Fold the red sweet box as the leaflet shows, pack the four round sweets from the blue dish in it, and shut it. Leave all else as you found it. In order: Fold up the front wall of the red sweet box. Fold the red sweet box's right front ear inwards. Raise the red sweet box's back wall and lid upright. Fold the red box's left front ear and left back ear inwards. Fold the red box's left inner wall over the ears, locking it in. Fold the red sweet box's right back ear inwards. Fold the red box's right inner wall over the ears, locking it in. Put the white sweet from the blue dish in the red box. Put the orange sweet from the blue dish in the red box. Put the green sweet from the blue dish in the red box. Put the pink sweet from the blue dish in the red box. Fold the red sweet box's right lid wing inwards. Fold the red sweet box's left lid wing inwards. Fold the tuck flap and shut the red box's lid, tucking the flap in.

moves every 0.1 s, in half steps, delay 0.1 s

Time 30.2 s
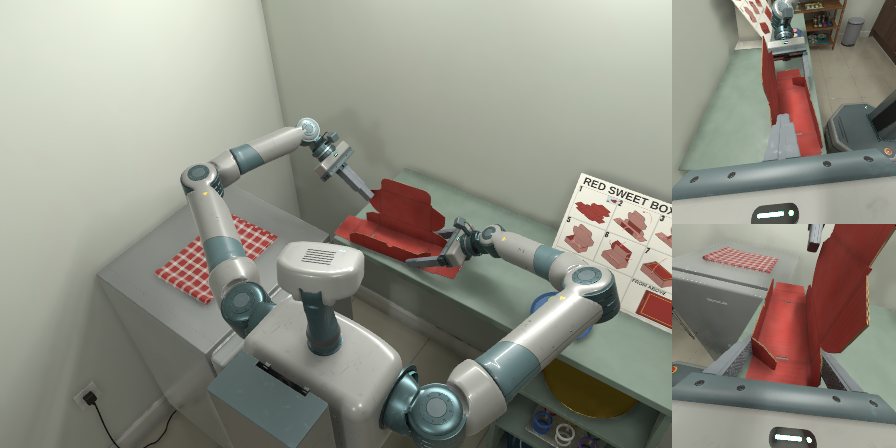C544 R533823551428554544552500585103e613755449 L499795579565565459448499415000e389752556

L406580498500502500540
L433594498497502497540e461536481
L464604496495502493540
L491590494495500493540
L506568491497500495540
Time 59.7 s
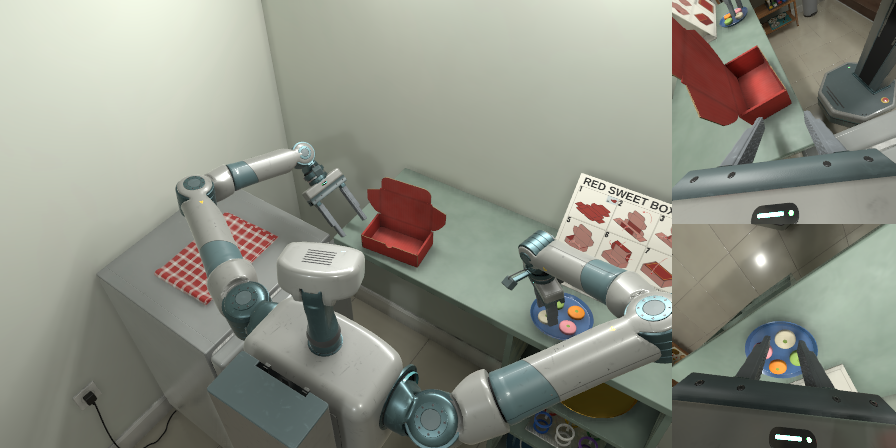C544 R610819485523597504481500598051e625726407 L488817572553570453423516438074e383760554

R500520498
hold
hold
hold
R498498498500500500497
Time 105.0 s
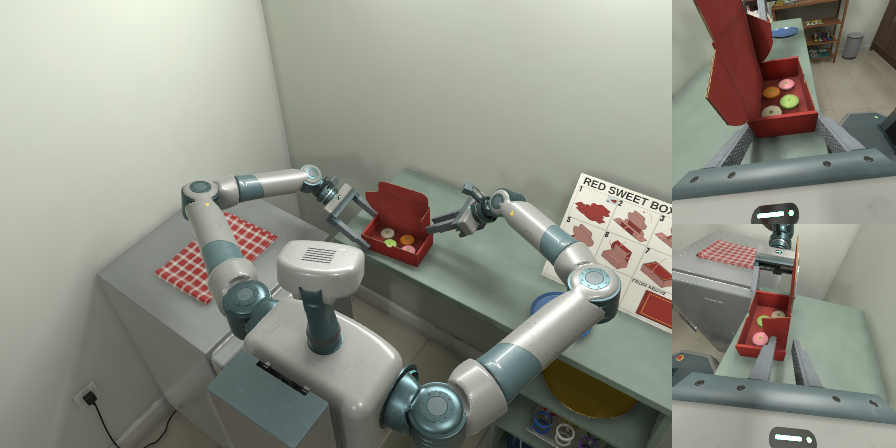C544 R542804557435564541553500585030e614754448 L505822568573553456448500414103e384765555

R473496519502500500500
R485498511502500500485
R494498507
R501498504500500500493
R505498503500500500493
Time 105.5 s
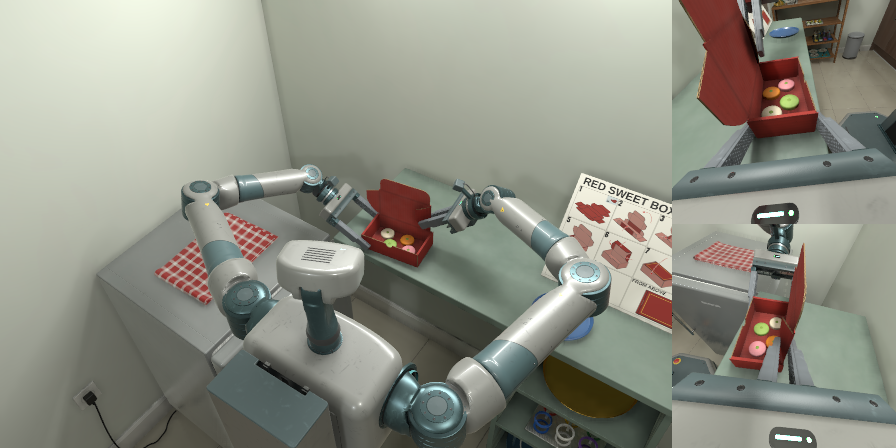C544 R538804561435564541553499585006e611754453 L505822567572553456448500414103e384765555

R504498501500500500495
hold
R504498501
hold
hold
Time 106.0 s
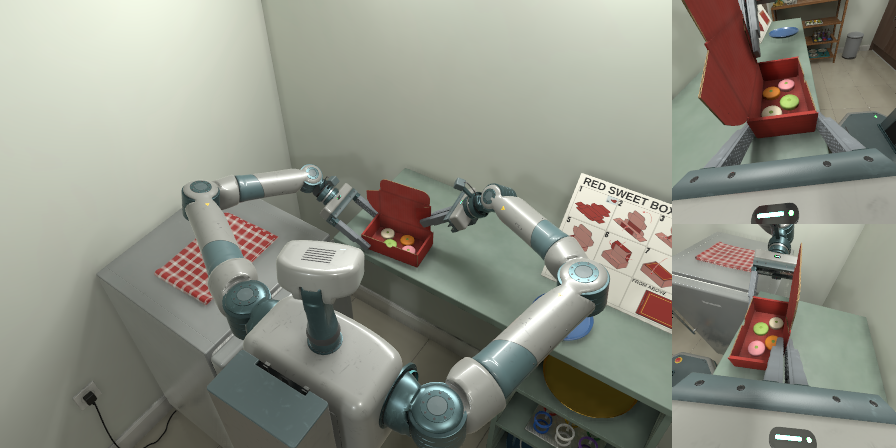C544 R538804561434564540552500586005e610754453 L505822568572553456448500414103e385765555

R502500498 L502496498502500502517
R502502498 L502496498505502507500
L497492503
R501502496 L484492509
L458488526
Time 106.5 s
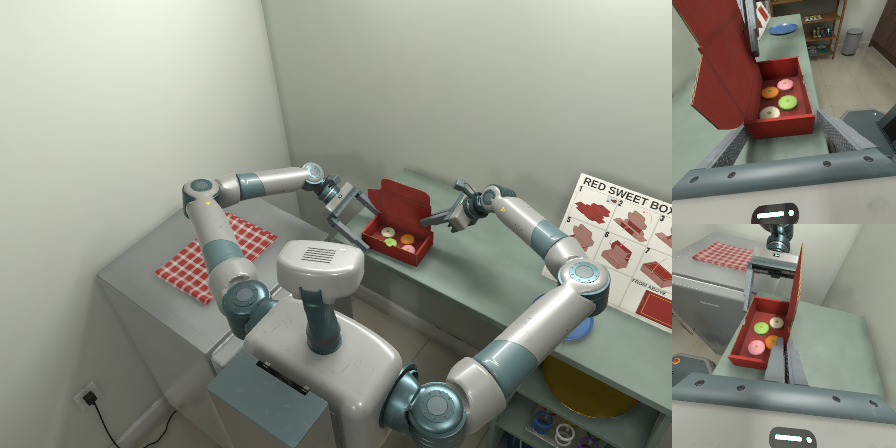C544 R539804561435564541553499585004e610754453 L505822568571556456447499415120e385764556

L429484542
L415476551
L415466553500500500460
L443450555502500502460
L476436556505500507460
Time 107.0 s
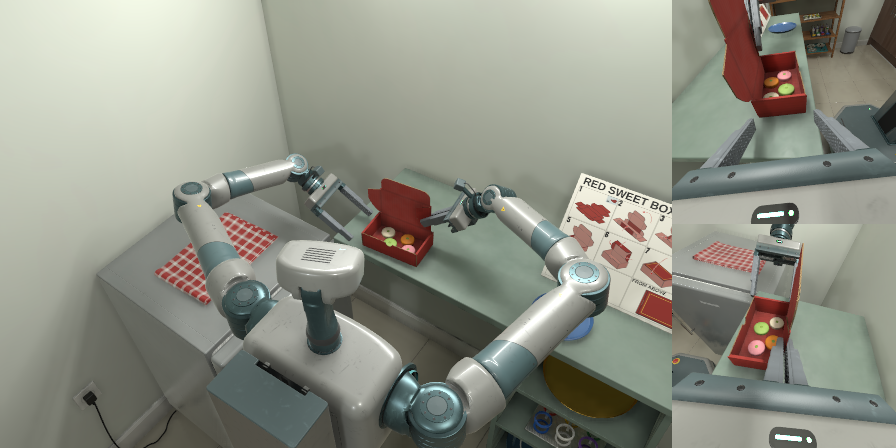C544 R539804561435564541553499585004e610754453 L492818576570556456448500415093e380764553

L504428558506502510460
L519430562508502512460e563460528
Re495496505 L532446568508500512470
L540462572508500510500
L535478555
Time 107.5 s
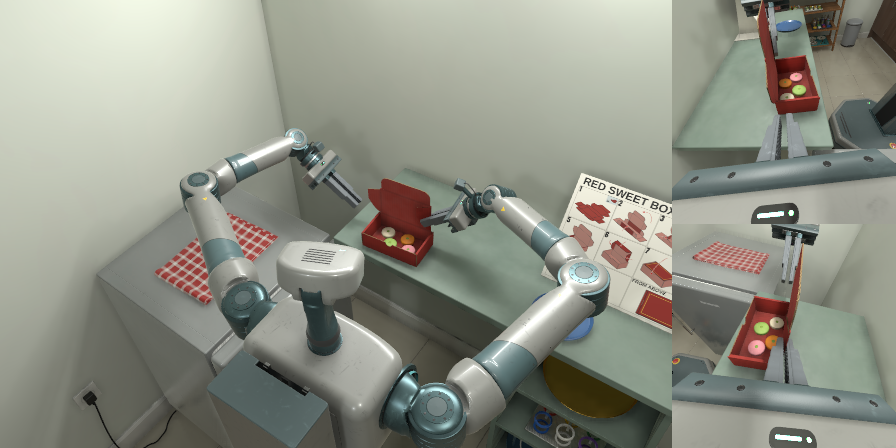C544 R539804561435564541553499585004e610754453 L493806589567562458447499415010e386758556

hold
hold
hold
hold
hold
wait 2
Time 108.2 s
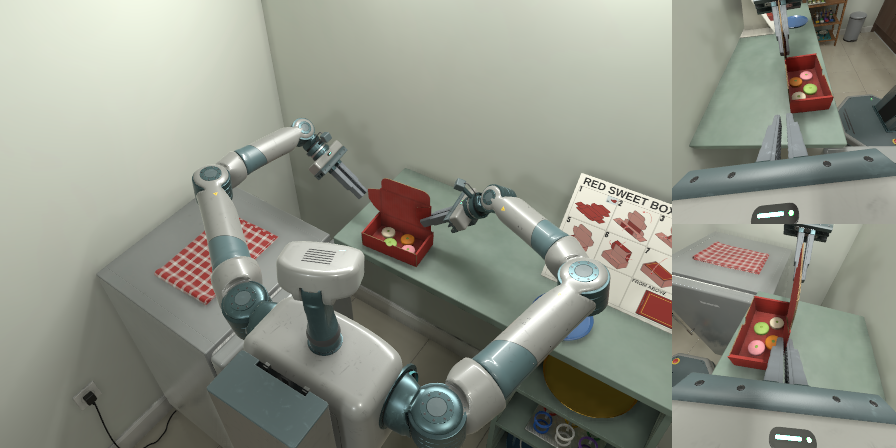C544 R539804562435564541553499585004e610753453 L496805595565564459447500415010e395756559

L501496496
L503496497
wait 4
L521498490502502500500
L541496482502506502500
L545496479
L537496479502504500520
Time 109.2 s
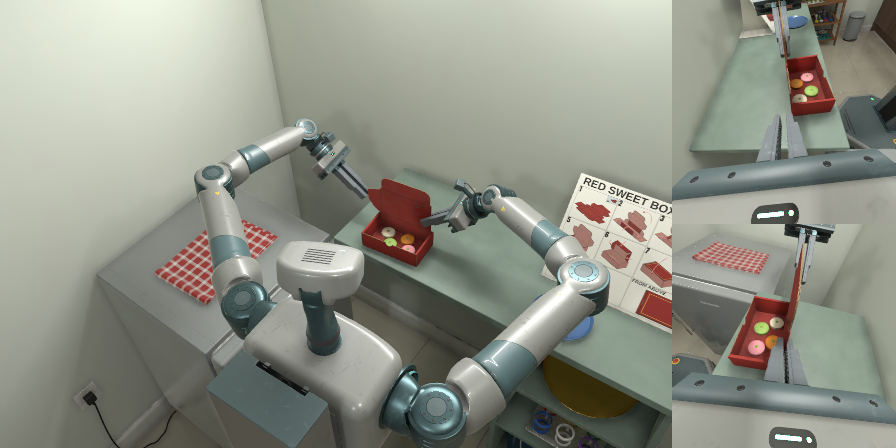C544 R539804562435564541553499585004e610753453 L500804594564564459446500416010e396756559

L516498475500502500500
L499498467
L497498458
L502498453
L515498450
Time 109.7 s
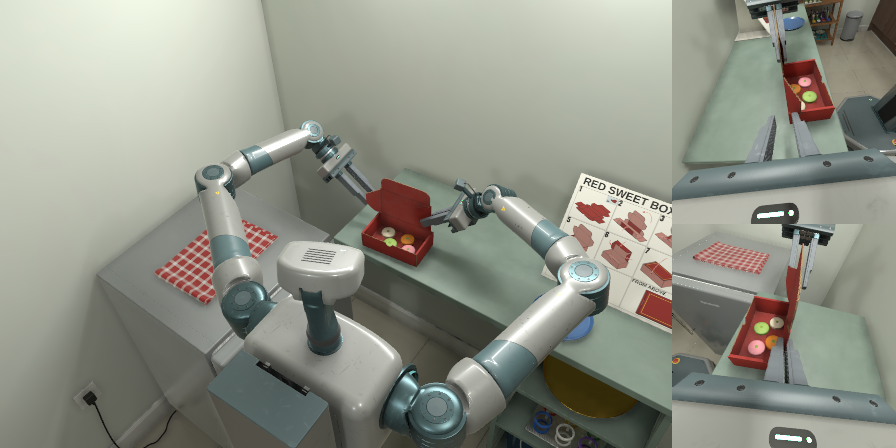C544 R539804561435564541553499585004e610753453 L502804588564565458445500417030e396755559

L527496451e497492497
L538496455
L544496458
L545496465
L541498470
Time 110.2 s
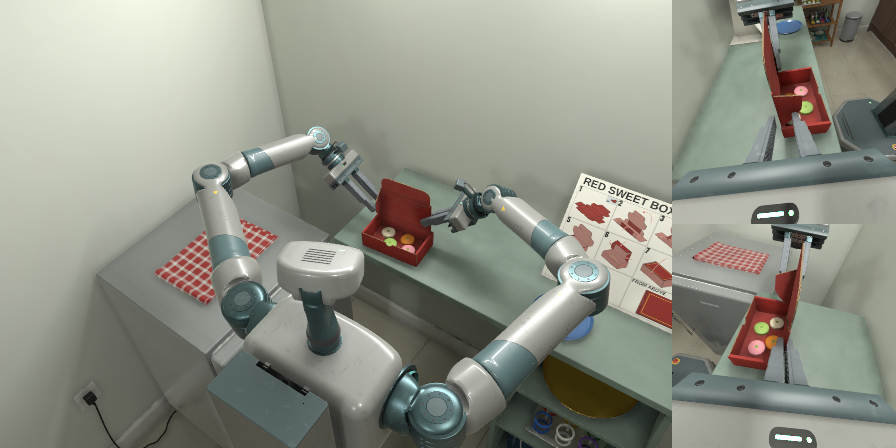C544 R539804562435564541553499585004e610753453 L508804580564565458445500417030e395754559

L531498482
L519498490500500500485
L511498496
L508498502500500500471
L505498503
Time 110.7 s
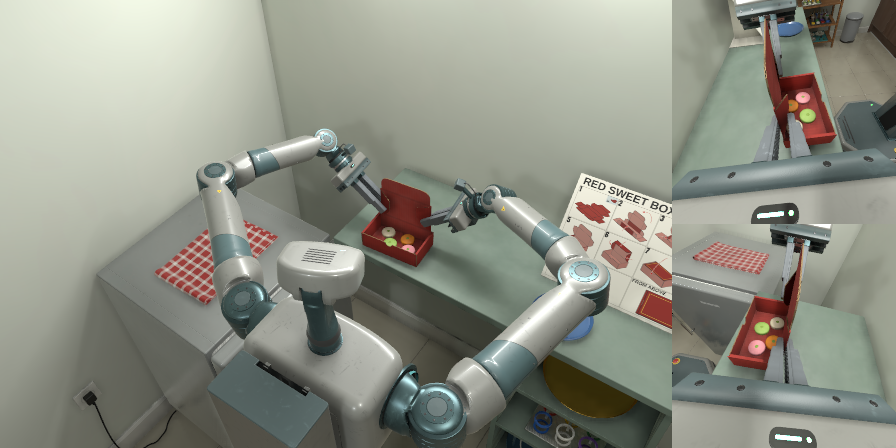C544 R538804561435564541552499585004e610753453 L513804578564565458445500417005e398754560

L503498503
hold
hold
hold
hold
R499500496500504500532
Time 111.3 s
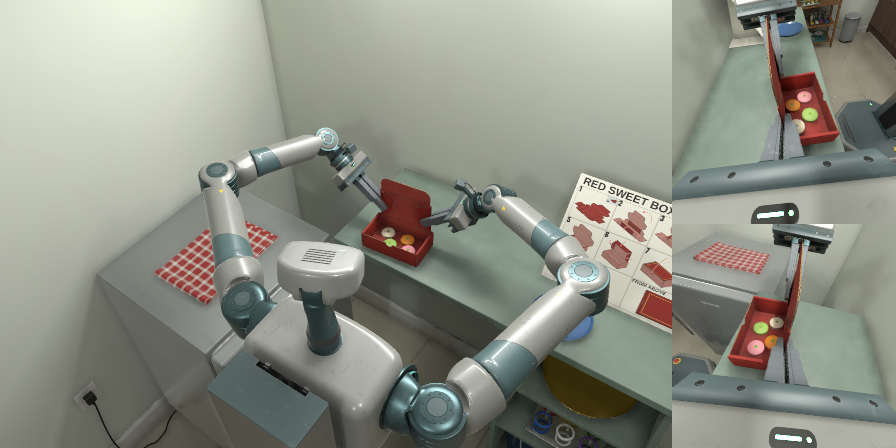C544 R539804561435564541553499585004e610753453 L513804578563565457444500417004e399754560

R501496496498508500500
R506488493
R513470488
R530442476
R546412467
